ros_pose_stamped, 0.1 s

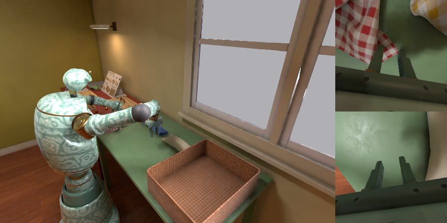R 486 -255 148, 0 -1 -100, 100 1 0, 33. L 423 201 17, 0 1 -100, 100 1 0, 30. Base. Camera -78 -1149 819, 55 72 -43, 80 -61 0
right_pose: {position: {x: 0.4857, y: -0.2546, z: 0.1480}, orientation: {x: 0.705, y: 0.710, z: -0.005, w: 0.004}}
right_gripper: {position: 0.0333}
left_pose: {position: {x: 0.4229, y: 0.2008, z: 0.0167}, orientation: {x: -0.703, y: -0.711, z: -0.006, w: 0.003}}
left_gripper: {position: 0.0297}
base: {forward: 0.0000, left: 0.0000, turn_left: 0.000}

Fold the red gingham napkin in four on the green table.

right_pose: {position: {x: 0.4858, y: -0.2546, z: 0.1479}, orientation: {x: 0.705, y: 0.710, z: -0.005, w: 0.004}}
left_pose: {position: {x: 0.4229, y: 0.2008, z: 0.0117}, orientation: {x: -0.703, y: -0.711, z: -0.006, w: 0.003}}
base: {forward: 0.0000, left: 0.0002, turn_left: 0.000}
